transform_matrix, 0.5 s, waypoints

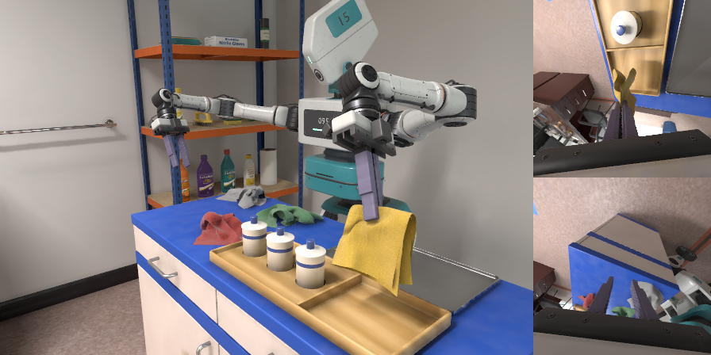R 529 -328 125, 1 50 -87, -97 -21 -13, 40. L 604 558 189, 35 46 -82, -92 1 -39, 3. Base. Camera 1114 934 404, -59 -77 -24, -79 61 -1
right matrix: 0.245 -0.969 0.010 0.529 -0.843 -0.209 0.496 -0.328 -0.479 -0.130 -0.868 0.125; gripper: 0.040
left matrix: 0.173 -0.921 0.349 0.604 -0.890 0.006 0.456 0.558 -0.422 -0.389 -0.819 0.189; gripper: 0.003
base: 0.000 0.000 0.000

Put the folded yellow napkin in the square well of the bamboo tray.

right matrix: 0.245 -0.969 0.009 0.529 -0.843 -0.209 0.497 -0.328 -0.479 -0.130 -0.868 0.125
left matrix: 0.235 -0.874 0.424 0.682 -0.887 -0.015 0.461 0.561 -0.397 -0.485 -0.779 0.152; gripper: 0.000
